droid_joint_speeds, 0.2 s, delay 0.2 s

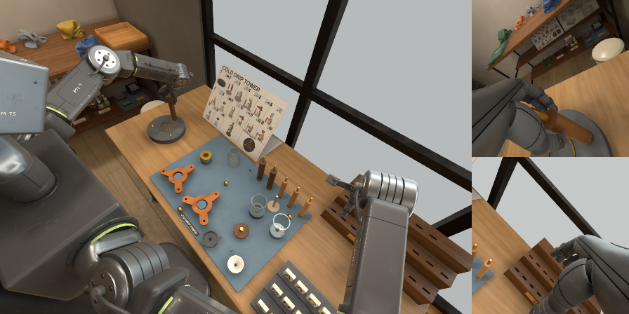R joints 131 80 -118 98 -93 66 -162, 519 -442 335, 0 0 -100, 100 0 0, 81, tips 13 -10 103, 18 89 104, 3 90 105, -11 90 102, -24 88 86. L joints 104 30 -144 59 96 -81 129, 590 417 146, 0 0 -100, 27 -96 0, 28, tips 12 -19 104, 20 -60 105, 5 -60 105, -8 -34 55, -18 -32 50. Torso joints 750. Base. Camera 126 -377 820, 48 39 -78, 65 -76 3

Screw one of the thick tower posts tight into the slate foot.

[0.00, 0.00, 0.00, 0.00, 0.00, 0.00, 0.00, 0.00, 0.000, 0.000, 0.000, 0.000, 0.000, 0.000, 0.000, 0.000, 0.000, 0.000, 0.000, 0.000, 0.000, 0.000, 0.000, 0.00, 0.00, 0.00, 0.00, 0.00, 0.00, 0.00, 0.68, 0.000, -0.011, 0.000, 0.000, 0.009, 0.000, 0.000, 0.014, 0.000, 0.000, 0.000, 0.000, 0.000, 0.000, 0.000, 0.000, 0.000, 0.000, 0.00]
